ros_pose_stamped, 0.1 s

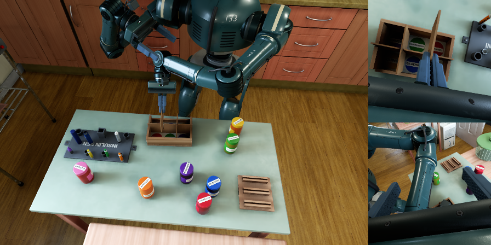R 349 -95 433, 3 92 -40, 100 -1 4, 110. L 388 -101 148, 52 22 -82, 39 -92 0, 2. Base. Camera 934 245 909, -55 -24 -80, -42 91 1
right_pose: {position: {x: 0.3487, y: -0.0948, z: 0.4329}, orientation: {x: -0.585, y: -0.596, z: -0.403, w: 0.373}}
right_gripper: {position: 0.1100}
left_pose: {position: {x: 0.3881, y: -0.1008, z: 0.1484}, orientation: {x: -0.935, y: -0.190, z: -0.292, w: 0.060}}
left_gripper: {position: 0.0020}
base: {forward: 0.0000, left: 0.0000, turn_left: 0.000}

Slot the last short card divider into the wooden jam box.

right_pose: {position: {x: 0.3489, y: -0.0949, z: 0.4328}, orientation: {x: -0.585, y: -0.596, z: -0.403, w: 0.373}}
left_pose: {position: {x: 0.3868, y: -0.1004, z: 0.1454}, orientation: {x: -0.936, y: -0.189, z: -0.292, w: 0.060}}
left_gripper: {position: 0.0000}
base: {forward: 0.0000, left: -0.0002, turn_left: 0.000}
